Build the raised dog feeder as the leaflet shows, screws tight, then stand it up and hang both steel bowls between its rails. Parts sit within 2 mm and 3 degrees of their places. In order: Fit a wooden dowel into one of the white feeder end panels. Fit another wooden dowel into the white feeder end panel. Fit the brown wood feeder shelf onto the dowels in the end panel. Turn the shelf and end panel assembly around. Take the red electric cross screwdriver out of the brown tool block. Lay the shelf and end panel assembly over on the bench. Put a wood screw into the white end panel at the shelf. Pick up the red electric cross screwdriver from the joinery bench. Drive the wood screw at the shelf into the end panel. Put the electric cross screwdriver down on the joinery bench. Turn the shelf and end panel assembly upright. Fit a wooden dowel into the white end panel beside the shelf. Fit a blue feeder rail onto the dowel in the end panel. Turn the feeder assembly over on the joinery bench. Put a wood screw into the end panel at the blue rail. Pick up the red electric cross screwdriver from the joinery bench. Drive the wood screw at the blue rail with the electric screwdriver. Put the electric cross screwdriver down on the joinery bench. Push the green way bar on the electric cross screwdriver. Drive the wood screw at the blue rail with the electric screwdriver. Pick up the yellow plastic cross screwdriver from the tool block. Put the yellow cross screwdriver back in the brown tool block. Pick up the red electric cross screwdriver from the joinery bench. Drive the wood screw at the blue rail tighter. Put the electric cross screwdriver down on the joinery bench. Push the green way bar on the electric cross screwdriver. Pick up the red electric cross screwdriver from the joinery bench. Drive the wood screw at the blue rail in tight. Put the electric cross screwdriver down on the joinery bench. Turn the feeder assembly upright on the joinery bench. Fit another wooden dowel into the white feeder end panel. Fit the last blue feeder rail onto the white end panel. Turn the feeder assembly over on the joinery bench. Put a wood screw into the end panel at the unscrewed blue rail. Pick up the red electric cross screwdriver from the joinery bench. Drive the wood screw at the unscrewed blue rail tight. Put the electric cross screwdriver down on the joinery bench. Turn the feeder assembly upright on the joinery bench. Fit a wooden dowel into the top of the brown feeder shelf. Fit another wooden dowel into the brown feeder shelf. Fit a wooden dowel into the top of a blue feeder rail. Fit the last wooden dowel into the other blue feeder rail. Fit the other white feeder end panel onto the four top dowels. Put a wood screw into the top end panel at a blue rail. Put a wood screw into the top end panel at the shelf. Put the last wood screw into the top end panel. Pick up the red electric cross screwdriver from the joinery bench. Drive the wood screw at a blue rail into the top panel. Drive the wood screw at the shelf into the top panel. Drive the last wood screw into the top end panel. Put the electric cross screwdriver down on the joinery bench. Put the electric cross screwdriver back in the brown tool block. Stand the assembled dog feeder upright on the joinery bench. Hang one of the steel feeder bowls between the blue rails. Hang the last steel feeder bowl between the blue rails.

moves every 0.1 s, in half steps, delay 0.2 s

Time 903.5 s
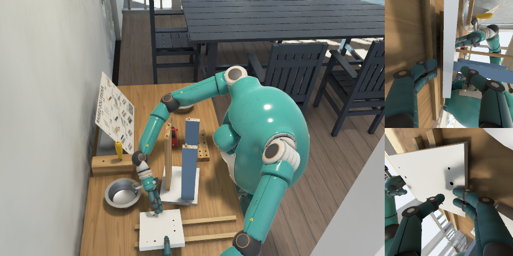C543 R472807452536562430504574567015t500483645i512515647m488515647e480742555 L484801408488535593495406535045t500532645i512470647m488470647e550744381

L496512532
L497510527
L497506517
L499504508
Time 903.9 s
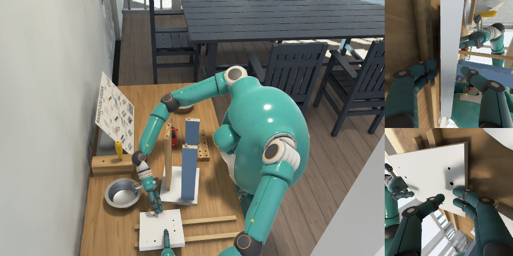C543 R472807452536562430504574567015t500483645i512515647m488515647e480742555 L483804416489535593495406534045t500532645i512470647m488470647e551746381

L500502503
hold
Ri500508502
hold
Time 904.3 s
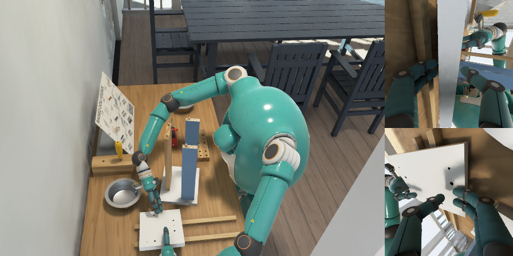C543 R472807452536562430504574567015t500483645i512515647m488515647e480742555 L483805419488535593495406535045t500532645i512470647m488470647e551746381

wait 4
L500502497
hold
L500500500
hold
Lt500495500i500505500m500505500
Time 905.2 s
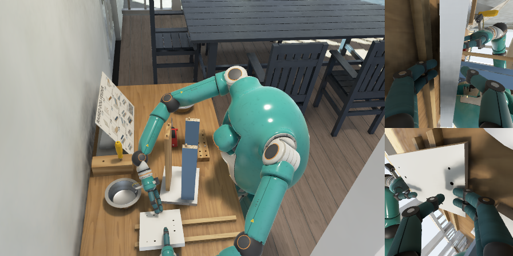C543 R472807452536562430504574567015t500483645i512516646m488515647e480742555 L483805419488535593495406535045t500532645i512470647m488470647e551746381

hold
Lt500495500i500505500m500505500
Lt500495500i500505500m500505500
Lt500495500i500505500m500505500
Lt500495500i500505500m500505500
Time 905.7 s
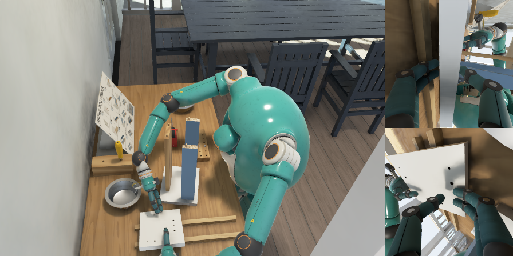C543 R472807452536562430504574567015t500483645i512516646m488515647e480742555 L483805419488535593495406535036t500527645i512474647m488474647e551746381

Ri500508503 Lt500495500i500505500m500505500
Lt500495500i500505500m500505500
Lt500495500i500505500m500505500
Lt500495500i500505500m500505500
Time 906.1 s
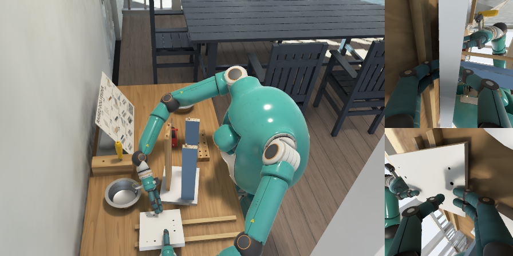C543 R472807452536562430504574567015t500483645i512516647m488515647e480742555 L483805419488535593495406535025t500521645i512480647m488479647e551746381

Lt500495500i500505500m500505500
Lt500501500i500501500m500502500
Lt500486494i500511496m500511496
Lt500472485i500521490m500521490
Ri500507502 Lt500463476i500529484m500529484
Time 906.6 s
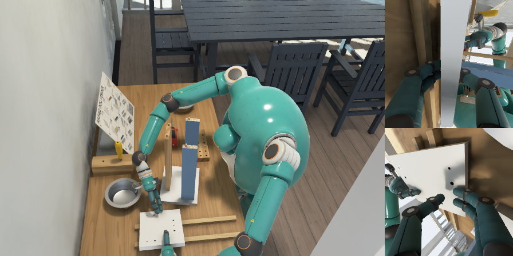C543 R472807452536562430504574567015t500483645i512516647m488515647e480742555 L483805419488535593495406535016t500517646i512484647m488485647e551746381

Lt500465477
Lt500465477i500529485m500529485
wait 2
R502500503
R502494509i500508502
R499480518e489478523
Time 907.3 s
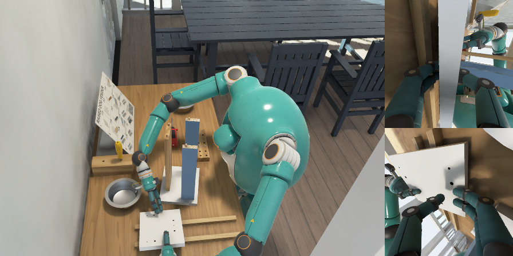C543 R472807452536562430504574567015t500483645i512515647m488515647e480742555 L483805419489535593495406535011t500514644i512486646m488486646e551746381

R497464530i500504501e485466533
R496450538i500496499
R495444541i500494498
R496454532i500494498
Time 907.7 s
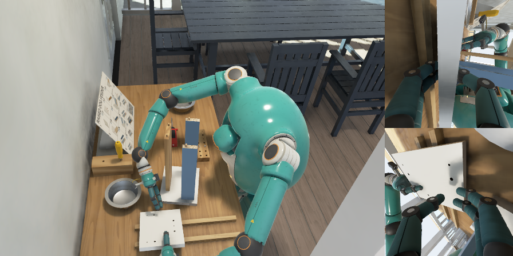C543 R471803456536562430504574568018t500483645i512522649m488515647e478737560 L483806419488535593495406535011t500514644i512486646m488486646e551746381

R498468521
R499484508
hold
hold
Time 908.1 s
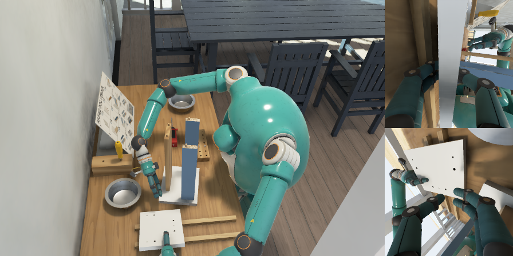C543 R470793463536562430504574568015t500483645i512517647m488515647e476730568 L483805419488535593495406535011t500514644i512486646m488486646e551746381

hold
R501502502
Rt500495500i500504500m500505500 L500496500
Rt500487500i500512500m500514500 L500482500
Rt500480500i500520500m500521500 L500462500
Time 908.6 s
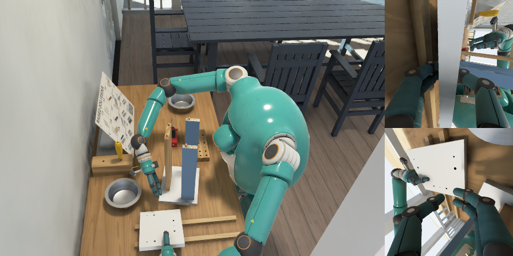C543 R470793463537562430504574567015t500483645i512516647m488515647e476730568 L483805419489535593495406535011t500514644i512486646m488486646e551746381

R499496508t500482500i500518500m500518500 L500434500503500500500
R495492521501502502500t500489500 L502414499508500501500
R487482547504506502500 L499406498519498506500
R482472573507510502500 L497414500532496509500e513488491
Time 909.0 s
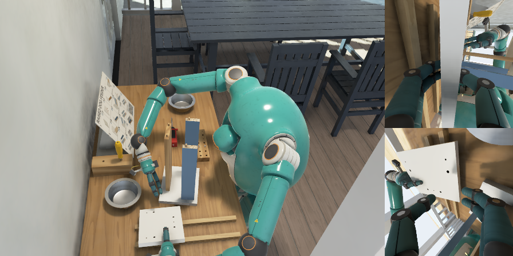C543 R470792464536562430504574568054t500464645i512534647m488535647e476730569 L483795419488534593495406534011t500514644i512486646m488486646e554742378

R475464595510512503500 L496426498540496510500
R473460605511512505500m500501500 L494434499544494512500
R470458609511512505500e523438585 L494436499547494513500
R472460607511512505500e528442579 L496436501548494514500
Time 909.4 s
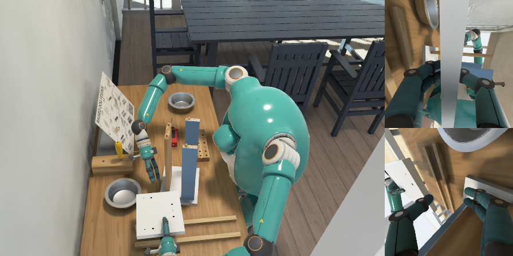C543 R465786481529567431508570571059t500461645i512537647m488537647e477721582 L482777418484512598501401512011t500514644i512486646m488486646e557738375

R472460607511512505500e536448576 L494436502548494514500
R472460607511510505500e540454572 L494436502547494513500
R470458609509512506500e544456567 L494432502547494513500
R472460607511512505500 L495436504547494513500t500466478i500530484m500529484
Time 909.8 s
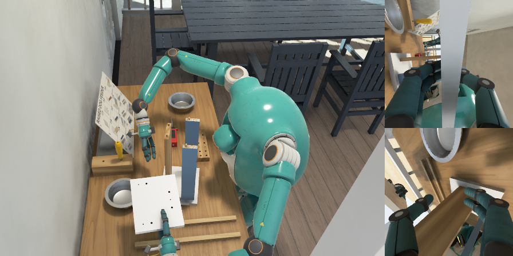C543 R458776507519573435512564576059t500461645i512538647m488538647e486706604 L480760418480472594512404474011t500514644i512486646m488486646e558746378

R472458607511512505500 L494436502547494513500
R469460607511512505500 L492436503547494513500
R471462603511512505500 L494438505545494514500
R474464596510510503500 L494440505542496514500
